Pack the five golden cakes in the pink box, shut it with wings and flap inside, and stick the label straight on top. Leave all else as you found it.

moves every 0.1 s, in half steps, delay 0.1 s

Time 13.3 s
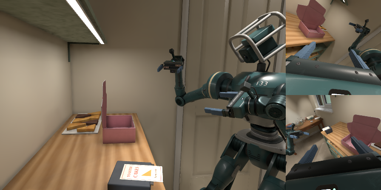C509 R535509524458532415410497544110e574562590 L569536435438508578569458559110e649591387

hold
B503499498
B512497494
B525495488
B537492482
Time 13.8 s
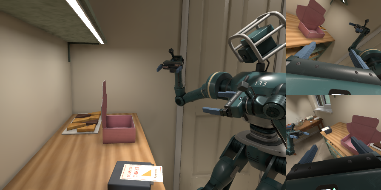C509 R533508525457532416411497545110e573562590 L566536436439508579570458558110e646591386

B547489476
B555486472
B561485469
B563484468
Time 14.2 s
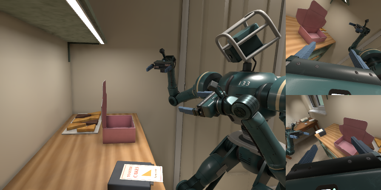C509 R515508528451532419414497551110e561562590 L542536437445508583574458553110e621591382

B563484468
B562485469
B557486471
B550488474
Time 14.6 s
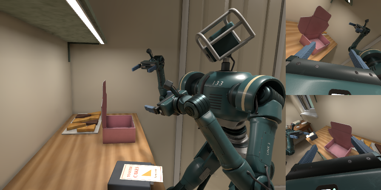C509 R492509534443532424419497559110e545562592 L511536441453508588578458546110e584591379

B542490478
B531493484
B519495491
hold
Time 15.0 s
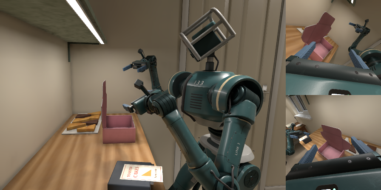C509 R479509539439532428423497564110e533562594 L492537445459508591581458541110e559591379

hold
hold
hold
hold
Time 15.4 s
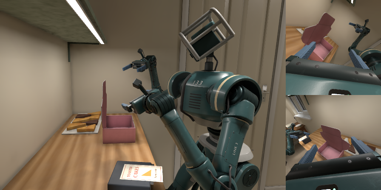C509 R479508539439532428423497564110e532562594 L492536445459508591581458541110e557591379

hold
L499500502500498500460
L494502506497494498460
L489504515490488494460
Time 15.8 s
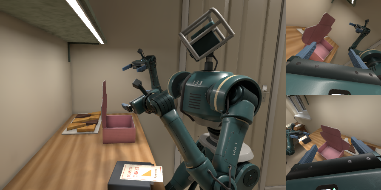C509 R479509539439532428423497564110e532562594 L491536445458509590580458542101e557591379

L483506525484480491460
L478508531481474489460
L476508530479472488460
L477510528479470488460
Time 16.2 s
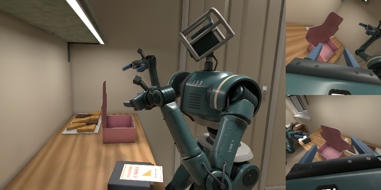C509 R479509539439532428423497564110e532562594 L487538451446522581570459558065e552587378

L478510527479470488500
L480512528480470486500
L480512523480470486500e439466534
L481514521479470488500
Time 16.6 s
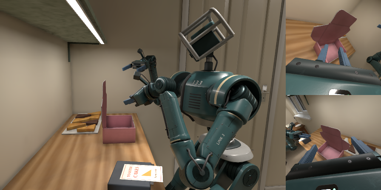C509 R479509539439532428423497564110e532562594 L483540457433539563552463577030e540580380

L485514519477470487500
L487516518477470487500e445446528
L488518516479470488500e449436517
L488518514479470488500e452434516
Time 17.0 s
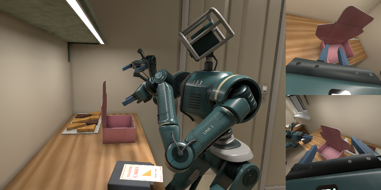C509 R479509539439532428423497564110e532562594 L480543461426553541531473591030e528571388

L490520510480470486500e456436525
L492524514480472486500e461436528
L493550521479472488500e467438525
L493576528481472489500e473446524
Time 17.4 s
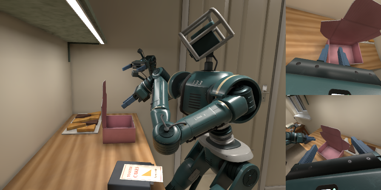C509 R479509539439532428423497564110e532562594 L478548464425564516508485599030e518558392

L498594520483474490500e481456517
L505596507485478489500e487464511
L510576499491486492500e493472505
L508552498494490494500e494478503
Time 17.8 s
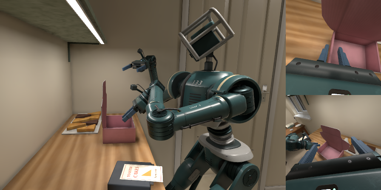C509 R479509539439532428423497564110e532562594 L478568468428570494490498599030e514548396

L504526498e497488501
hold
hold
L502500501
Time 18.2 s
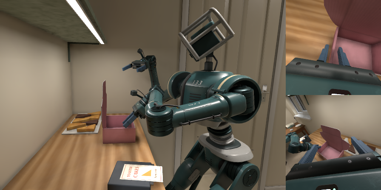C509 R479509539439532428423497564110e532562594 L479573467430571491487500599030e513545397

L500502500
L497512501e499492497
L493524501e498480492
L488538500500502500500e498480495
L484546500e499486493
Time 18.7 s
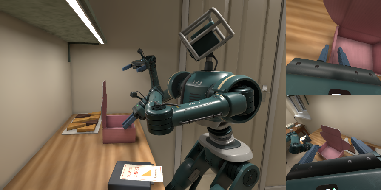C509 R479509539439532428423497564110e532562594 L478575467430571491488500599030e513543396

L482540499500502500500e500492496
L483526497
L491512500
hold
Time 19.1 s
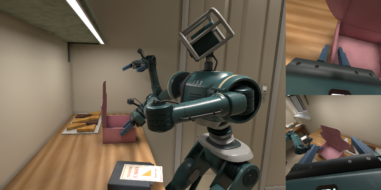C509 R479509539439532428423497564110e532562594 L475583467430571492489500599030e513542395

hold
L500500500500500500470
hold
hold
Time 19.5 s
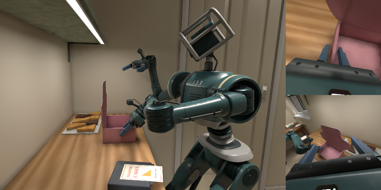C509 R479509539439532428423497564110e532562594 L474584467430571492489500599025e513542395

hold
hold
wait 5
L501500498
L502500485
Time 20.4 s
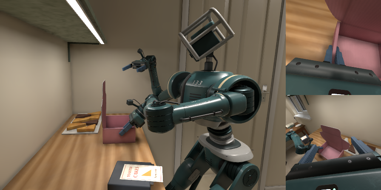C509 R479509539439532428423497564110e532562594 L474584467430571492489500599009e513542395

L504498468
L508498442
L512498422
L514498407
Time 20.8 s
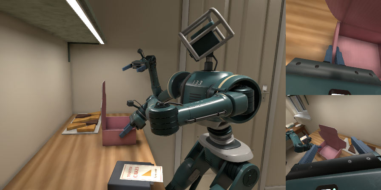C509 R479509540439532428423497564110e532562594 L475584459430571492489500599009e515542389

L512498401
L513500404e559486412
L513500413e561486422
L511500432e551492442
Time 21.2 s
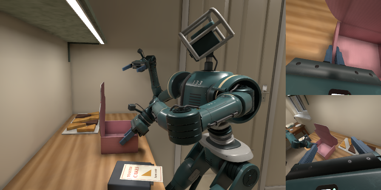C509 R479509539439532428423497564110e532562594 L478584438430571492489500599009e526540369

L507502456500500500521e537498463
L503502479e518500485
Le506498494
hold
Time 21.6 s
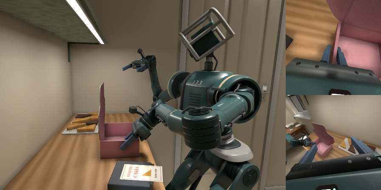C509 R479509539439532428423497564110e532562594 L479584430430571492489500599020e535539360

hold
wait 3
L500498500
L507486499
L515470502500500500504
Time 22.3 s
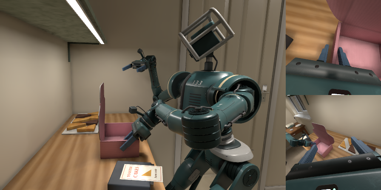C509 R479509539439532428423497564110e532562594 L479584430430571492489500599030e534538360

L521448500502502501500
R498502499500500500468 L520434497502506501500
R493514496 L512440495502518501500
R485532494501500498500 L500452496502530501500
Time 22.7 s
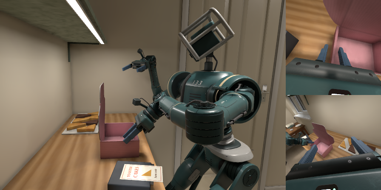C509 R479509539439532428423497564108e532562594 L483574430429570494491500600034e536534358

R471556490505500496500 L493460496501536503500e552478461
R460576486505500496500 L491460495502536504500e555480464
R454590483505502496500 L489460491503536502500e559480465
R451594481506502494500 L487462490503538502500
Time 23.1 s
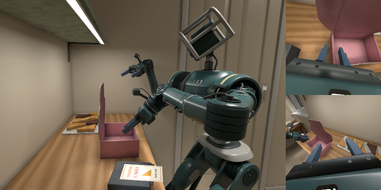C509 R473520537440535428423497564078e534569591 L482564429429569511515499599034e546529351

R446592481506500494500 L487458490502538504500
R442588481507500495500 L489456491502536504500
R438588479507502495500 L490460490502536504500
R433586476507502492500 L488460489502538504500
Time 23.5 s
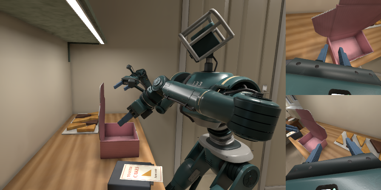C509 R463537534441540430423498564078e537577587 L480557427433568529538498593034e557527346

R427580475507502492500 L490460490502538504500e520490493
R424572475508502493500 L489460491502538504500
R426564476513502489500 L490462490502536504500
R426560476520504481500e434462499 L493462489502536504500
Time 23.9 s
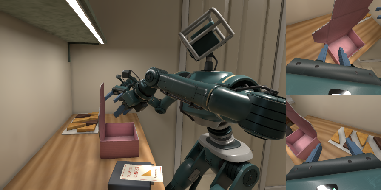C509 R447557528443547433423498564078e534576586 L477548424443566549564498577034e561525344

R425552478524504477500e416456487 L493458489502538504500
R424546480527504476500e408464468 L493458489502538504500
R423538482527504476500e402470449 L493460489501538503500
R422532479526504474500e401474432 L494462487501538503500
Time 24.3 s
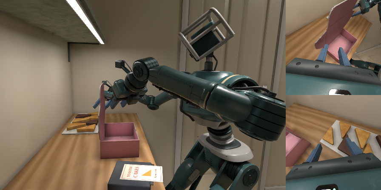C509 R431569524450566444424499565078e518568583 L475540422457564563582498558034e559526345

R419526477526506474500 L494460487502538504500
R417520476527506476500 L492462486502536504500
R417514476527504476500 L494462487502536504500
R419510477526504478500 L494462487502536504500
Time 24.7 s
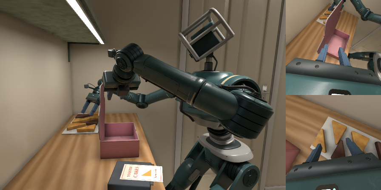C509 R415576519463583459426500567078e498562567 L473531419475563574594499534034e551526348

R435504481522504482500 L495468488501530503500
R458500490516502488500 L496478491501520503500
R479496497507502495500 L499488497501510503500
L500496500500504500500
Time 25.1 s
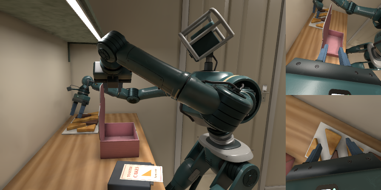C509 R402579515475593473427500568078e484549548 L472525417490562578599500513034e543524353

hold
L500500500
R498502499
R498512496
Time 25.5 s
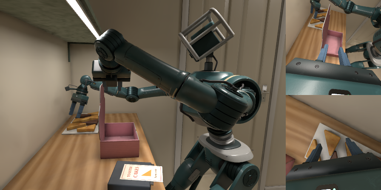C509 R401578515475593474428500569078e484548547 L472524417492562578599500511034e543523354

R496524495500502500500
R493534492
R492540491500502500500
R492536491
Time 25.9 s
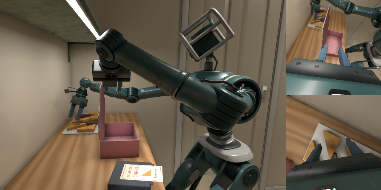C509 R400583514475593474428500570078e484549546 L472524416491562578599500511034e543523354

R492532493
R494528494
R495524493
R498514496
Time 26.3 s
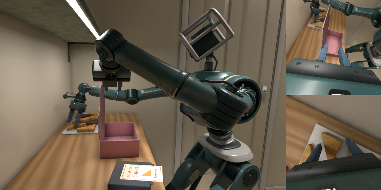C509 R398590513475593475429500570078e484551543 L472524416491562578599500511034e543523354

hold
hold
R500498500500500500497
hold
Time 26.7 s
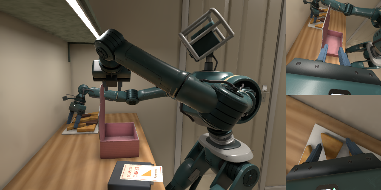C509 R398592512475593475429500570078e484551543 L472524416491562578599500511034e543523354

hold
R500500500500500500497
hold
R500500500500500500497
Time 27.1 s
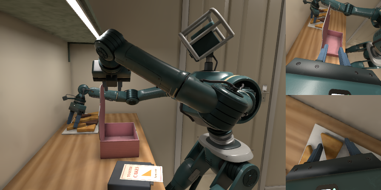C509 R398591512475593475429500570072e484551543 L472524416491562578599500511034e543523354

hold
R500500500500500500497
hold
R500500500500500500497
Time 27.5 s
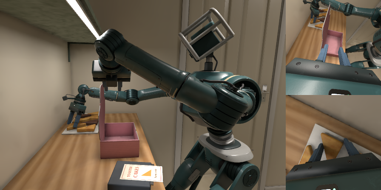C509 R398591512475593475429500570066e484551543 L472524416491562578599500511034e543523354

hold
R500500500500500500497
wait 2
R500498500
R500484500
R502464501500502500497
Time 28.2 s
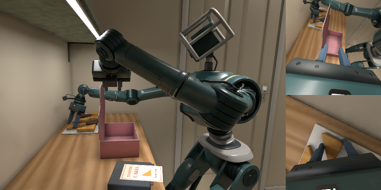C509 R398591512475593475429500570061e484551543 L472524416491562578599500511034e543523354

R516446504500504500500
R535436508500508500500e511506534
R562450512500516500500e525532553
R585468516500522500500
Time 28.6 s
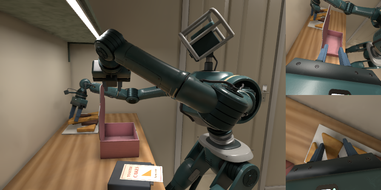C509 R400583512474593475430500571060e484550547 L472524416491562578599500511034e543523354

R599480520499524497497
R604480520499526497500
R607480522499528497500
R607480522499526497500e547500575
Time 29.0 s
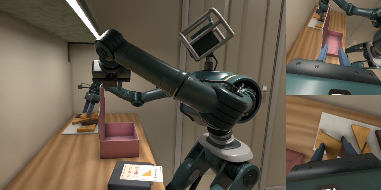C509 R420575516469593480444499583059e493558562 L472524416491562578599500511034e543523353

R607480517499528497500e543474578
R608480508499530497500e541458574
R606482491499532497497e527458550
R600484474499534497500e509460526
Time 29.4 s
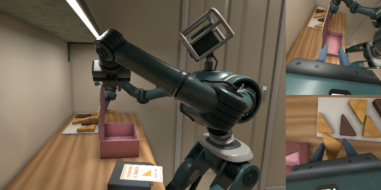C509 R443570519466593487463499593058e502555577 L472524416491562578599500511034e543523353

R587488448499526497500e483462497
R572492426499514497500e464464475
R554498409501508498500e446468446
R537502399e438464430
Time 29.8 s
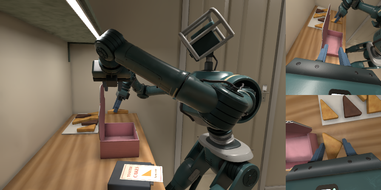C509 R461567509464593493480500598057e500547578 L472524416491562578599500511034e543523353

R523504391501504498500e436456418
R514506391498504499500e444452413
R511506391498504499497e453446409 Le500496500
R511506391500504500500e460450401
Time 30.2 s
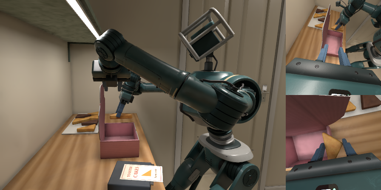C509 R467568487465593495484500599056e487538561 L472524416491562578599500511034e543523354

R511504391500504500500e467466396
R511508391
R510508393498502499500
R511504400497504501500
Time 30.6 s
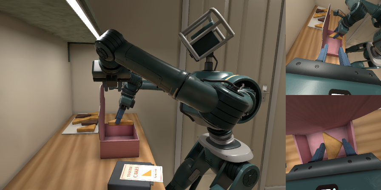C509 R469570464465593496487499599056e480531539 L472525416491562578599500511034e543523353

R509502420
R504502445
R502502471
R501500489500500500500
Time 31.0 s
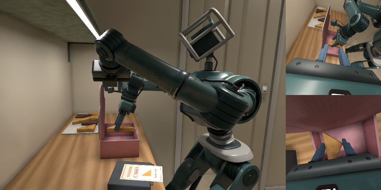C509 R470570447464593496489500599055e480531522 L472524416491562578599500511034e543523353

hold
hold
R492514502498498499500
R486530504498496499497
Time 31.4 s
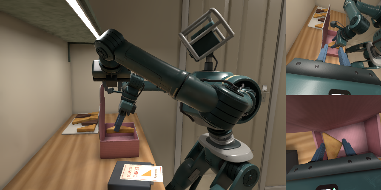C509 R470570446464593497489499599055e480531520 L472524416491562578599500511034e543523353

R486556504
R491572500
R494574499
R496564500
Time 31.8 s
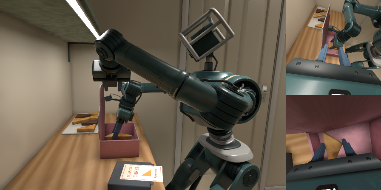C509 R468581446465594495487500599054e480536522 L472524416491562578599500511034e543523353

R497548501
R498530499500500500518
R498514499
hold
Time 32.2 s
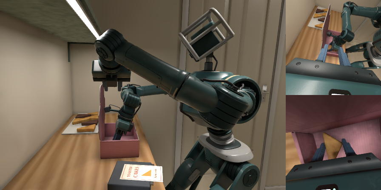C509 R467592446465593496487500599057e480542523 L472524416491562578599500511034e543523353

hold
R502498501
R502484501
R502464501
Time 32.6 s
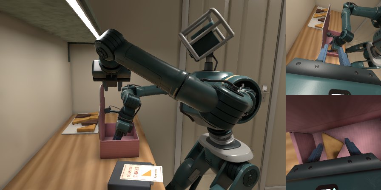C509 R467592446465593496487500599072e480542523 L472524416491562578599500511034e543523353

R504438500
R506420506500500500506
R504420525500498500500
R498432552
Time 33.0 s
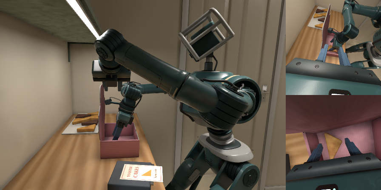C509 R468580446465593495487500599076e480536523 L472524416491562578599500511034e543523353

R493458581500498500500
R489482600500496500500
R486494609503496499500
R487496612
